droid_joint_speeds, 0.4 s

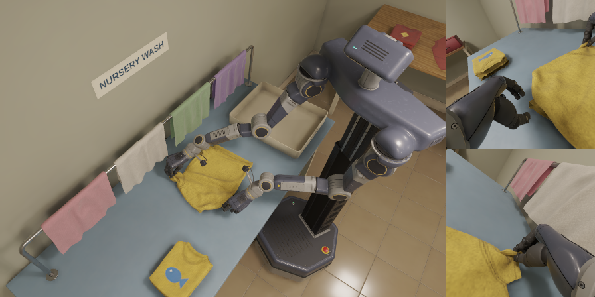R joints 20 39 11 24 66 -23 -87, 678 -369 841, 37 0 -93, 93 2 37, 0, tips 14 37 126, 24 50 125, 5 51 127, -10 43 56, -22 42 51. L joints -68 17 36 67 -37 -42 65, 487 -84 855, 13 -29 -95, -98 -20 -7, 37, tips 15 -21 124, 23 -73 125, 7 -73 125, -10 -40 66, -21 -39 60. Torso joints 738. Base. Camera 869 534 2218, -29 -54 -79, -90 44 3

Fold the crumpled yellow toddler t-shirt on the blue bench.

[0.00, 0.00, 0.00, 0.00, 0.00, 0.00, 0.00, 1.00, 0.000, 0.000, 0.000, 0.000, 0.000, 0.000, 0.000, 0.000, 0.000, 0.000, 0.000, 0.000, 0.000, 0.000, 0.000, 0.09, 0.13, 0.00, -0.37, -0.22, 0.20, 0.20, 0.61, 0.000, 0.000, 0.000, 0.000, 0.000, 0.000, 0.000, 0.000, 0.000, 0.000, 0.000, 0.000, 0.000, 0.000, 0.000, 0.000, 0.000, 0.000, 0.000]
